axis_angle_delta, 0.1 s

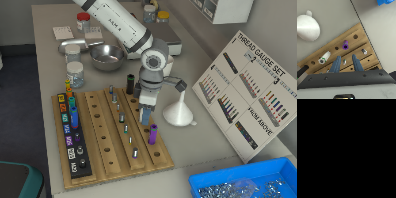R 713 -44 130, -1 0 -100, -9 -100 0, 35. Base. Camera 694 -756 782, 2 77 -63, 99 6 10

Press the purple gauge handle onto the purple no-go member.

position: 2.4 -0.1 -1.2; rotation: -0.01 -0.17 -0.99 2.7
base: 0.0 0.0 0.0
